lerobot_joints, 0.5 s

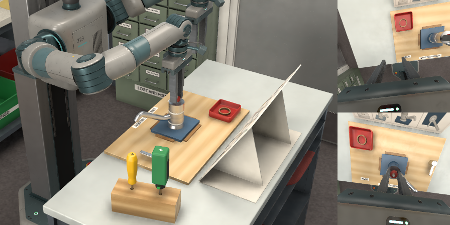R joints 108 27 -88 103 -72 96 -103, 554 -82 141, 0 0 -100, 1 -100 0, 27. L joints 119 38 -89 111 -62 99 -104, 500 168 210, 0 0 -100, 1 -100 0, 58. Torso joints 596. Camera 1344 -1508 1150, -42 72 -55, 86 51 1
{"right_j1.pos": 108.0, "right_j2.pos": 26.5, "right_j3.pos": -87.9, "right_j4.pos": 103.1, "right_j5.pos": -72.1, "right_j6.pos": 96.2, "right_j7.pos": -102.9, "right_grip.pos": 21, "left_j1.pos": 119.1, "left_j2.pos": 38.3, "left_j3.pos": -89.5, "left_j4.pos": 111.0, "left_j5.pos": -62.0, "left_j6.pos": 98.6, "left_j7.pos": -104.2, "left_grip.pos": 46, "t1.pos": 596.1}

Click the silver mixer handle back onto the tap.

{"right_j1.pos": 107.9, "right_j2.pos": 26.5, "right_j3.pos": -87.9, "right_j4.pos": 103.1, "right_j5.pos": -72.2, "right_j6.pos": 96.2, "right_j7.pos": -102.8, "right_grip.pos": 33, "left_j1.pos": 119.1, "left_j2.pos": 38.3, "left_j3.pos": -89.4, "left_j4.pos": 111.0, "left_j5.pos": -62.0, "left_j6.pos": 98.6, "left_j7.pos": -104.2, "left_grip.pos": 46, "t1.pos": 596.1}
